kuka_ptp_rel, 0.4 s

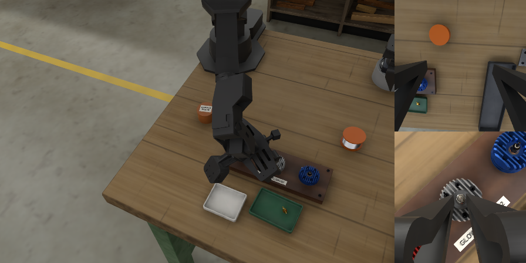R joints 24 33 82 29 82 56, 421 -201 896, -41 34 -85, 65 76 -1, 12. L joints 62 36 38 4 107 63, 285 11 1069, -6 -3 -100, 1 100 -3, 66. Camera 853 -95 1557, -52 -36 -78, -46 88 -10

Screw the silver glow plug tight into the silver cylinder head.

R: PTP_REL {A1 3.28, A2 -4.01, A3 2.61, A4 -6.94, A5 -5.07, A6 5.11}
R: GRIP(14.1)
